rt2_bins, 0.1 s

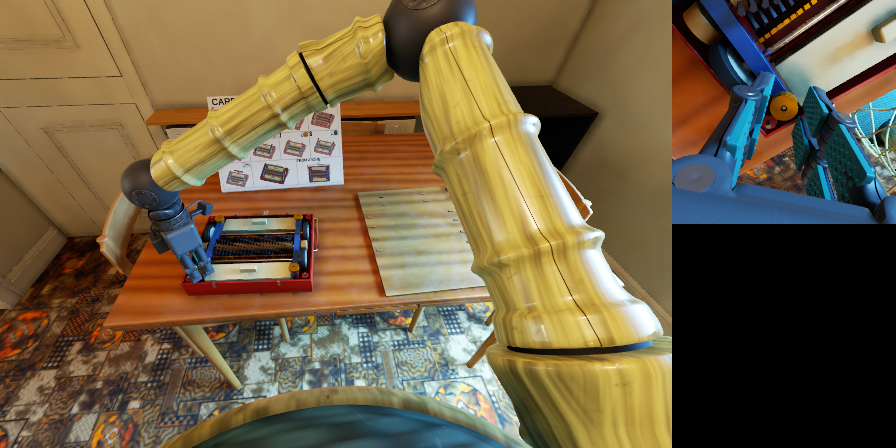R 564 243 855, 0 1 -100, -83 -56 -1, 29. Base. Head -8 44. Camera 131 -12 1375, 71 -11 -70, -15 -99 0

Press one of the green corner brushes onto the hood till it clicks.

0 128 123 136 128 128 125 189 128 128 128 128 128
